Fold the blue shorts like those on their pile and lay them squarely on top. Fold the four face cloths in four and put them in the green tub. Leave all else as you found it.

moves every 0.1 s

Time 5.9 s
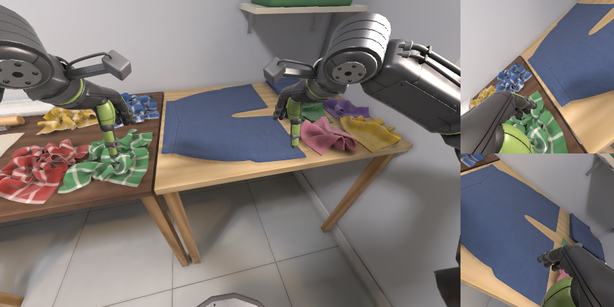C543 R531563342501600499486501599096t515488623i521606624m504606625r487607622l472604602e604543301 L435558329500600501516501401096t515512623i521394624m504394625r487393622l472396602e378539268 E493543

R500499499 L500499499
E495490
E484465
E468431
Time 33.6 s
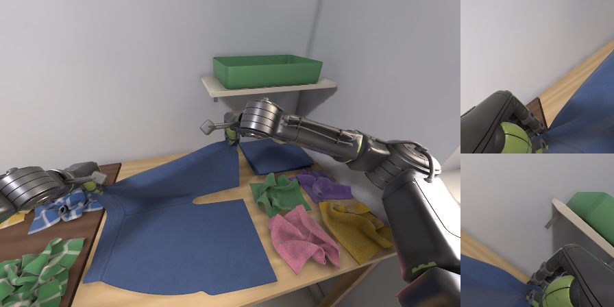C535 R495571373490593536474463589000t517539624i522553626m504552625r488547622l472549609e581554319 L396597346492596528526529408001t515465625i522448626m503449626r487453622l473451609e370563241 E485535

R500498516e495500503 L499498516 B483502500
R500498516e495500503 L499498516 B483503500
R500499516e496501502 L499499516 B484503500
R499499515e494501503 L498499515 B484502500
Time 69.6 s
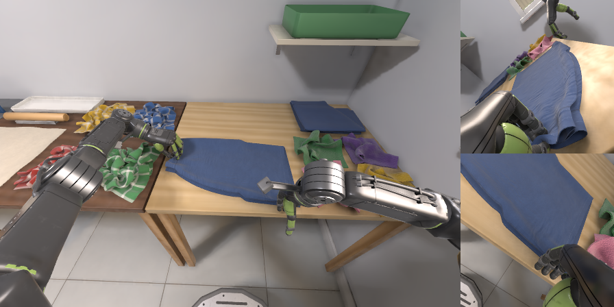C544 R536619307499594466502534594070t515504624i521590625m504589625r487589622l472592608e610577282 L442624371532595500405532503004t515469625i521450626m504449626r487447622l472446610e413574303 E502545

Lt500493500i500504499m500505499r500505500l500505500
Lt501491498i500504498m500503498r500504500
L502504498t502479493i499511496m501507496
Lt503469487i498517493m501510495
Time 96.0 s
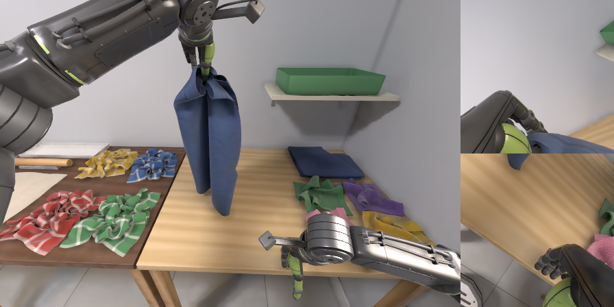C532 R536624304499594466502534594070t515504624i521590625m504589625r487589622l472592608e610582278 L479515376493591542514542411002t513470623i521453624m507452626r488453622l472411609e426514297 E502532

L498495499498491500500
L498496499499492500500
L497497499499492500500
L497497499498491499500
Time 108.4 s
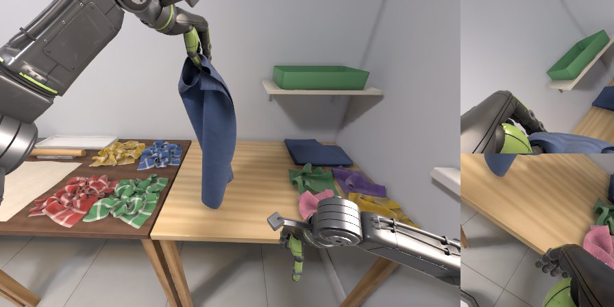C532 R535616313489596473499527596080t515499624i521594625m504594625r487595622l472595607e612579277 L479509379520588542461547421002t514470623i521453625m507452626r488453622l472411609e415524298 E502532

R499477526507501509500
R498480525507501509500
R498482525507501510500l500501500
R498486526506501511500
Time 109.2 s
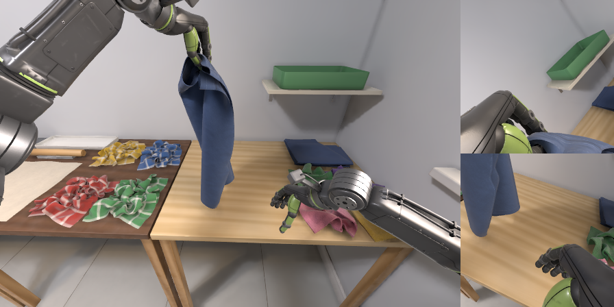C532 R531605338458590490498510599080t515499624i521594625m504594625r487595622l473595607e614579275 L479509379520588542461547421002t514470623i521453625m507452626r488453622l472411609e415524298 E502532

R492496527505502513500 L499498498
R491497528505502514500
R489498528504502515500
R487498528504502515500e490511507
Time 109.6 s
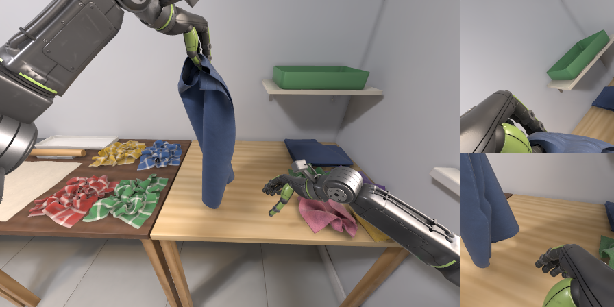C532 R526604350439579496499504600080t515499624i521594625m504594625r487595622l473595607e611584276 L479509379520588542461547421002t514470623i521453625m507452626r488453622l472411609e415524298 E502532

R486498529504503516500
R485499529503503516500
R485500528503502516500
R487500523502502513500
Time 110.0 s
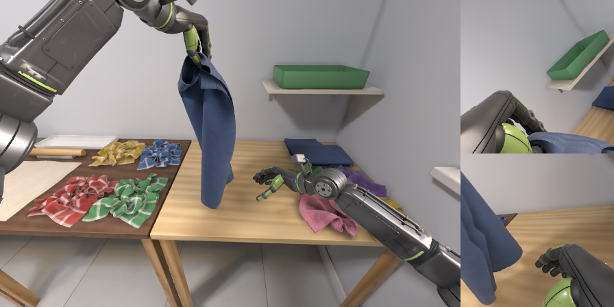C532 R519604363422563500501501600080t515499624i521594625m504594625r487595622l473595607e605590280 L479508379520588542461547421002t514470623i521453625m507452626r488453622l472411609e416523298 E502532

R490500516502502510500
R494499508
hold
R500499499500500500500
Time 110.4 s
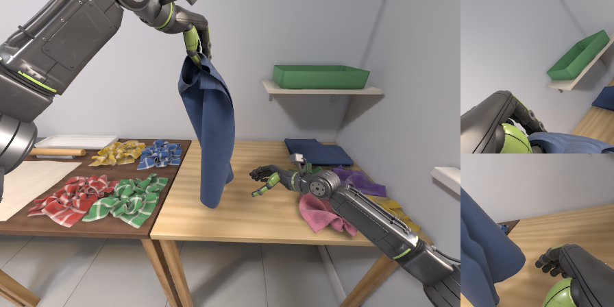C532 R516603367418557502502500600080t515499624i521594625m504594625r487595622l473595607e601592281 L479508379520588542461547421002t514470623i521453625m507452626r488453622l472411609e415523298 E502532

R500499498
hold
hold
hold
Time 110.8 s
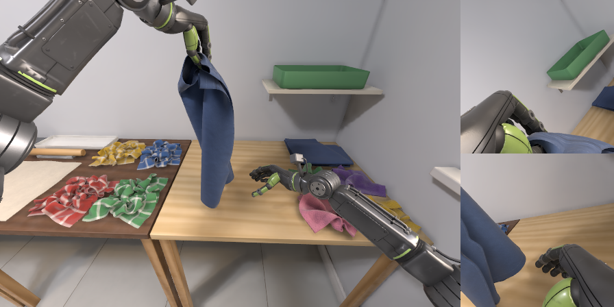C532 R517603367418557502502500600080t515499624i521594625m504594625r487595622l473595607e601592281 L478508379520588542461547421002t514470623i521453625m507452626r488453622l472411609e415523298 E502532

hold
hold
hold
hold
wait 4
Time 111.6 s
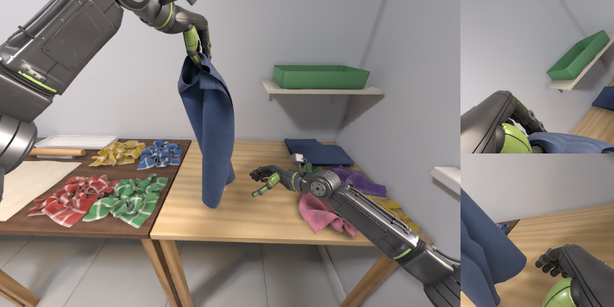C532 R517603367418557502502500600080t515499624i521594625m504594625r487595622l473595607e601592281 L479508379520588542461547421002t514470623i521453625m507452626r488453622l472411609e415523298 E502532

R496497499t500510500i500490500m500491500r500490500l500492502
R492495499500499500500t500512500i500488500m500488500r500488500l500489502
R488494499500498500500t500505500i500499500m500497500r500494500l500493502
R485493499500497500500t500508500i500496500m500498500r500495500l500496500
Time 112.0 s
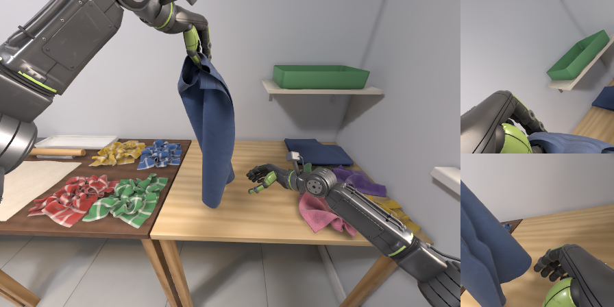C532 R513602366418557500500500600064t515508624i521587626m504586626r487585622l473586609e599592283 L479508379520588542461547421002t514470623i521453625m507452626r488453622l472411609e415523298 E502532

R484492499t500503500i500497500m500497500l500499500
R484493499500498500500t500509500i500493500
R483495499t501520497i500488499m500492499
R484496500t500504500i500497500m500499500
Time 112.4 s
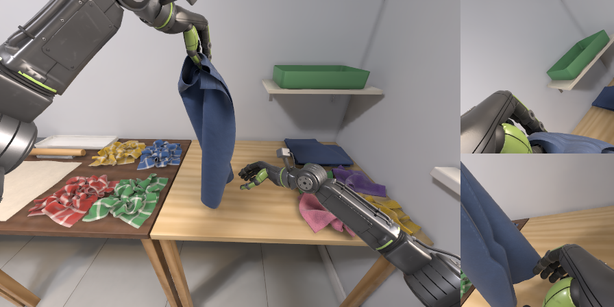C532 R506600366418557498498501600041t516522624i521577625m504580625r487582622l473584609e595592286 L479508379520588542461547421002t514470623i521453625m507452626r488453622l472411609e416523298 E502532

R483497499t500494500i500502500
R483499499
R483499499501499500500
R484499500
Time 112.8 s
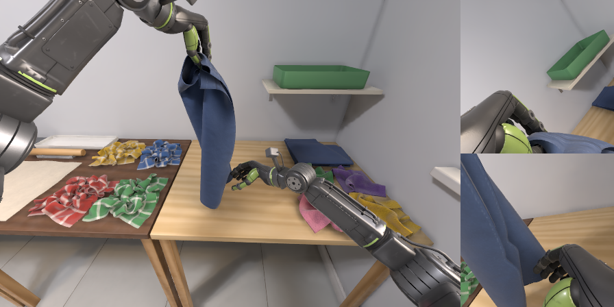C532 R499600366418557497497500600054t515512624i521581625m504582625r487582622l473584609e591593289 L479508379520588542461547421002t514470623i521453625m507452626r488453622l472411609e416523298 E502532

R483500500500500500500
R484500500e489499506
R484500499e489499506
R484500499e489500506
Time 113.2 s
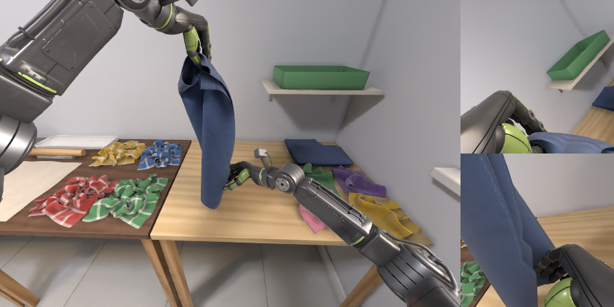C532 R491601366418557497497500600055t515512624i521582625m504582625r487582622l473584609e586593291 L479509379521588542461547421002t514470623i521453625m507452626r488453622l472411609e415523298 E502532

R486501499
R491500500
R495500499
hold
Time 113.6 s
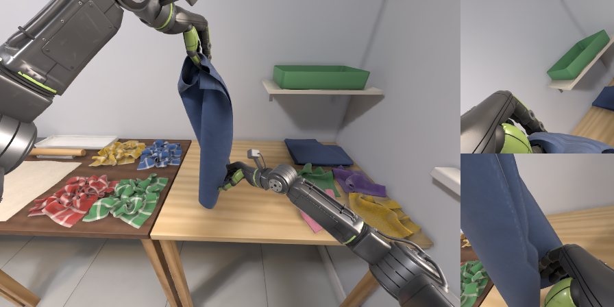C532 R488601367418557498497500600055t515512624i521582625m504582625r487582622l473584609e583593292 L479508379521588542461547421002t514470623i521453625m507452626r488453622l472411609e416523298 E502532

hold
hold
hold
hold
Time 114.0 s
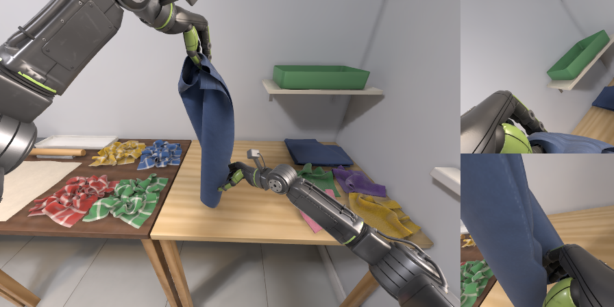C532 R488601367418557498497500600055t515512624i521582625m504582625r487582622l473584609e583594292 L479508379521588542461547421002t514470623i521453625m507452626r488453622l472411609e416523298 E502532

hold
hold
hold
hold
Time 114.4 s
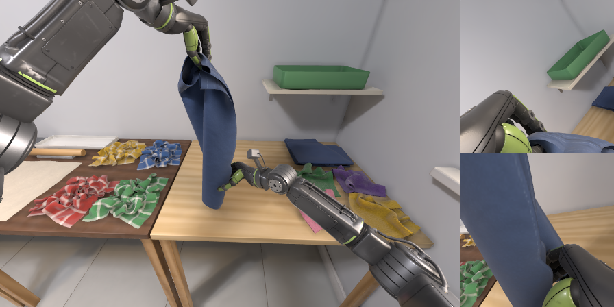C532 R488601367418557498497500600055t515512624i521582625m504582625r487582622l473584609e583594292 L479508379521588542461547421002t514470623i521453625m507452626r488453622l472411609e416523298 E502532

hold
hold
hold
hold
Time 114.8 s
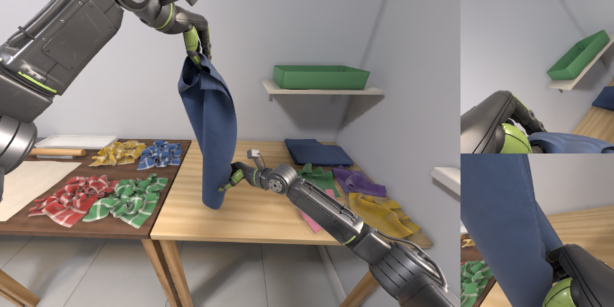C532 R488601367418557498497500600055t515512624i521582625m504582625r487582622l473584609e583594292 L479508379521588542461547421002t514470623i521453624m507452626r488453622l472411609e416523298 E502532

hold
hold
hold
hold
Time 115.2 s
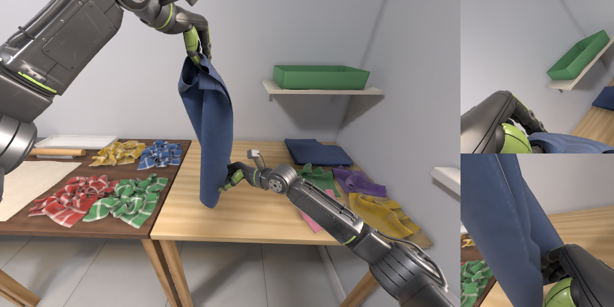C532 R488601367418557498497500600055t515512624i521582625m504582625r487582622l473584609e583594292 L479508379521588542461547421003t514470623i521453624m507452626r488453622l472411609e416523298 E502532

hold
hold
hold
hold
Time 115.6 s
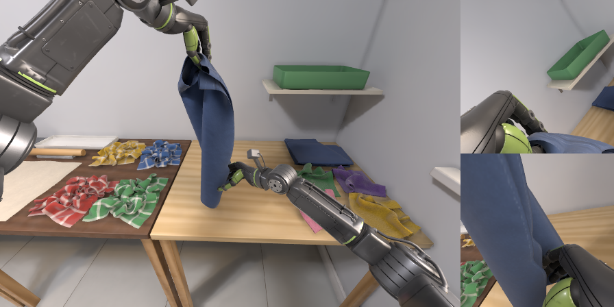C532 R488601367418557498497500600055t515512624i521582625m504582625r487582622l473584609e583594292 L479508379521588542461547421002t514470623i521453624m507452626r488453622l472411609e416523298 E502532

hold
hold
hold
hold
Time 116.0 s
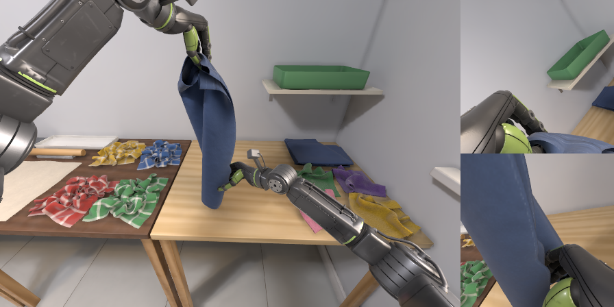C532 R488601367418557498497500600055t515512624i521582625m504582625r487582622l473584609e583594292 L479508379521588542461547421003t514470623i521453624m507452626r488453622l472411609e416523298 E502532

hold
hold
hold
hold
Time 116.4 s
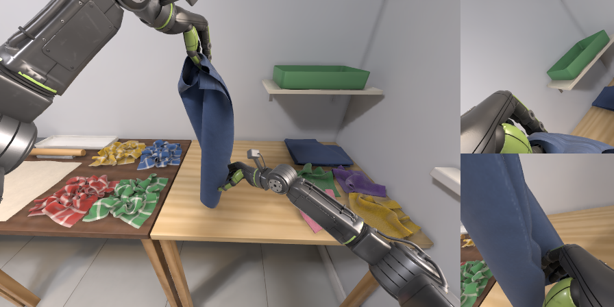C532 R488601367418557498497500600055t515512624i521582625m504582625r487582622l473584609e583594292 L479508379521588542461547421002t514470623i521453624m507452626r488453622l472411609e416523298 E502532

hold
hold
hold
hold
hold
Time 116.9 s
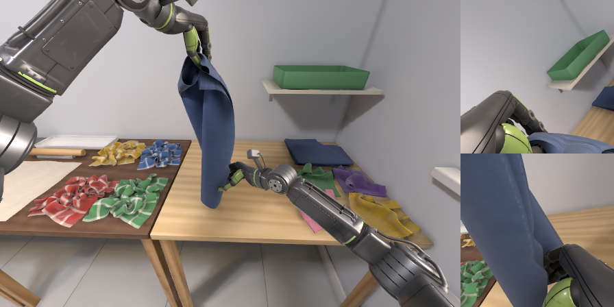C532 R488601367418557498497500600055t515512624i521582625m504582625r487582622l473584609e583594292 L479508379521588542461547421002t514470623i521453624m507452626r488453622l472411609e416523298 E502532

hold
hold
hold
Rt500506500i500495500m500495500r500495500l500495500
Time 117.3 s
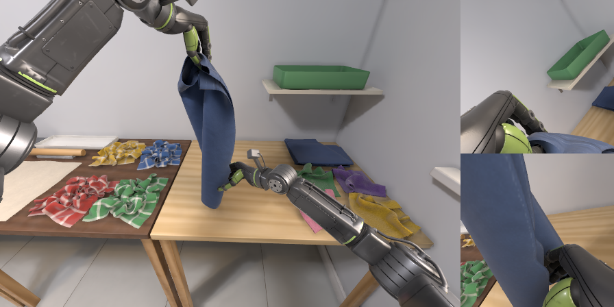C532 R488601367418557498497500600055t515512624i521581625m504582625r487582622l473584609e583594292 L479508379521588542461547421002t514470623i521453624m507452626r488453622l472411609e416523298 E502532

hold
Ri500495500m500495500r500495500l500495500
Rt500504500i500495500m500495500r500495500l500495500
Rt500503500i500495500m500495500r500495500l500495500
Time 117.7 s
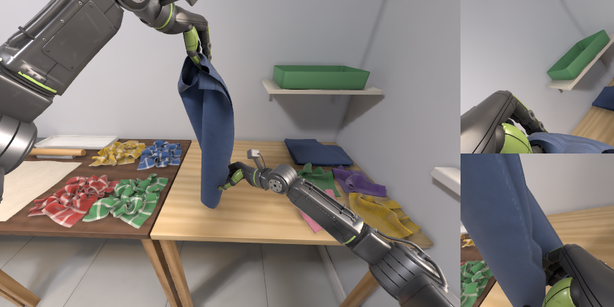C532 R488601367418557498497500600042t515518624i521575625m504575626r487575622l473577609e583594292 L479508379521588542461547421002t514470623i521453624m507452626r488453622l472411609e416523298 E502532

Rt500503500i500495500m500495500r500495500l500495500
Rt500503500i500495500m500495500r500495500l500495500
Rt500504500i500495500m500495500r500495500l500495500
Ri500495500m500495500r500495500l500495500
